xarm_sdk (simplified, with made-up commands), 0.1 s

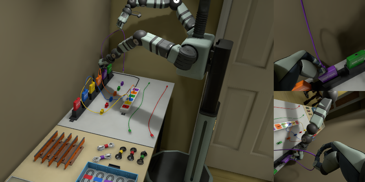R 600 -102 410, 34 4 -94, -12 99 0, 0, tips 16 34 91, 18 44 92, 5 38 53, -9 36 47. L 673 -41 128, 10 -42 -90, -97 -24 1, 0, tips 14 -31 104, 14 -45 106, 5 -38 54, -8 -36 48. Base. Camera -165 1643 945, 29 -84 -46, -93 -37 10
right.set_servo_cartesian([600.1, -102.4, 410.3, 180.0, 20.0, -172.8])
right.set_gripper_position(0)
right.move_thumb(16.5, 33.6, 90.8)
right.move_index(18.5, 44.2, 92.1)
right.move_middle(5.2, 37.6, 52.5)
right.move_ring(-8.5, 36.0, 47.0)
left.set_servo_cartesian([673.2, -40.8, 128.2, 179.4, -25.3, -75.6])
left.set_gripper_position(0)
left.move_thumb(13.6, -31.2, 103.8)
left.move_index(13.7, -45.2, 106.0)
left.move_middle(5.2, -37.7, 54.5)
left.move_ring(-8.4, -35.5, 47.9)
base.move(0.0, 0.0, 0.0)

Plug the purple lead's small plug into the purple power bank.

right.set_servo_cartesian([600.3, -102.5, 410.3, 180.0, 20.0, -172.8])
right.set_gripper_position(1)
right.move_thumb(15.7, 40.0, 87.4)
right.move_index(17.3, 38.2, 88.4)
right.move_ring(-8.5, 36.0, 46.9)
left.set_servo_cartesian([672.5, -41.1, 128.2, 179.4, -25.2, -75.6])
left.set_gripper_position(1)
left.move_thumb(14.7, -38.1, 101.6)
left.move_index(15.2, -36.9, 102.8)
left.move_middle(5.2, -37.8, 54.5)
left.move_ring(-8.4, -35.1, 48.2)
